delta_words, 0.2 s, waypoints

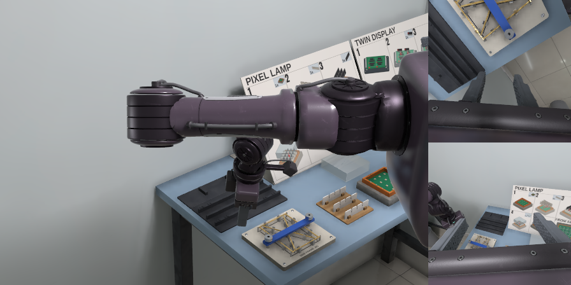R 427 528 1249, -81 37 46, 50 2 87, 110. L 60 881 1165, -8 98 20, -6 20 -98, 46. Base. Camera 991, 0 51 86, 100 0 0

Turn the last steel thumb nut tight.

R away 1 L left 37 up 12 away 2 tipaway 8 ccw 13 tipleft 2 open 24 B500500500
